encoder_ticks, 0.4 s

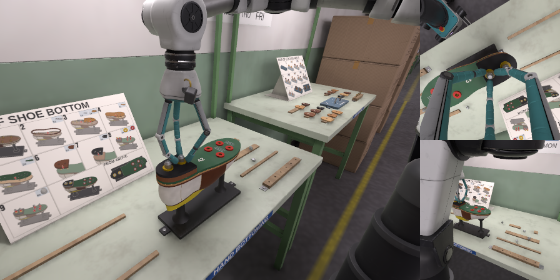R joints 96 6 -108 78 -81 75 -127, 497 125 209, 0 0 -100, 96 29 0, 20, tips 0 -16 200, 14 9 199, -14 8 200. Torso joints 450. Base. Camera 242 495 482, 39 -80 -45, -89 -46 5
3142,2113,824,2932,1131,2897,606,20,0,-16,200,14,9,199,-14,8,200,450,0,0,2048

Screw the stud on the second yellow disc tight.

3129,2116,844,2933,1108,2912,230,0,0,-11,200,10,6,199,-9,5,200,450,0,0,2048
